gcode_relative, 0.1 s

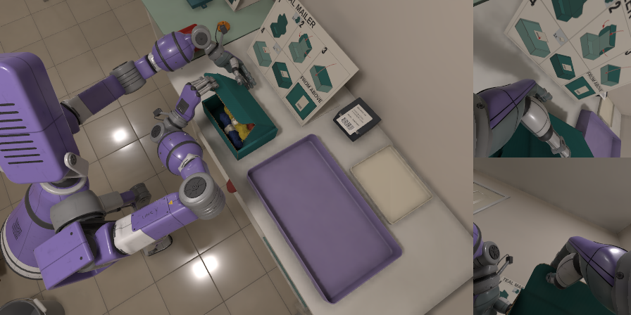R 583 89 261, 96 22 -20, 20 1 98, 0, tips 15 40 123, 18 54 125, 4 53 125, -12 53 122. L 730 100 131, 1 -98 -22, -63 -18 75, 96, tips 15 12 123, 21 -102 125, 4 -106 125, -12 -106 121. Base. Camera 391 -386 1004, 17 28 -95, 86 -52 0

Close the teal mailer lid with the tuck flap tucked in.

T1 G91 G1 X-1.2 Y-0.3 Z-3.1 A0.1 B-2.9 C0.0 S0.0
T1 M100 (index) 0.8 -1.8 -0.5
T1 M100 (middle) 0.2 -1.8 0.3
T1 M100 (ring) -0.6 -1.2 0.2
